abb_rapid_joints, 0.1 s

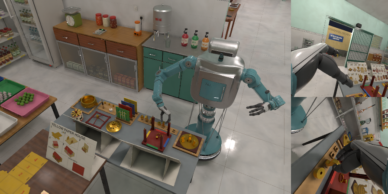R joints 15 54 -22 100 86 -56 -88, 445 -296 75, 40 0 -92, -1 100 0, 26, tips 15 26 124, 21 68 125, 4 68 125. L joints -3 44 38 131 97 -53 31, 415 292 429, 32 -86 -39, -90 -14 -41, 96, tips 15 12 123, 21 -106 124, 4 -106 125. Torso joints 314. Base. Camera 1636 136 1404, -68 -35 -64, -45 89 -1
T_ROB_R: MoveAbsJ [14.8,54.3,-21.8,100.5,85.7,-56.0,-88.4], vmax, fine, tool0;
T_ROB_R: g_MoveTo 26.4;
T_ROB_R: Set_thumb [15.3,26.4,124.4];
T_ROB_R: Set_index [20.7,67.8,125.1];
T_ROB_R: Set_middle [3.6,67.9,125.5];
T_ROB_L: MoveAbsJ [-2.8,44.4,38.4,131.3,97.2,-53.2,31.2], vmax, fine, tool0;
T_ROB_L: g_MoveTo 96.0;
T_ROB_L: Set_thumb [15.1,11.9,123.1];
T_ROB_L: Set_index [21.2,-105.6,124.3];
T_ROB_L: Set_middle [4.1,-106.1,125.3];
Set_torso [314.1];
Set_base [0.0,0.0,0.0];

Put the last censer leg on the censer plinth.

T_ROB_R: MoveAbsJ [14.8,53.5,-22.3,99.4,85.3,-55.7,-89.3], vmax, fine, tool0;
T_ROB_R: g_MoveTo 18.2;
T_ROB_R: Set_thumb [15.3,31.4,124.4];
T_ROB_R: Set_index [20.7,63.8,125.1];
T_ROB_R: Set_middle [3.6,62.9,125.5];
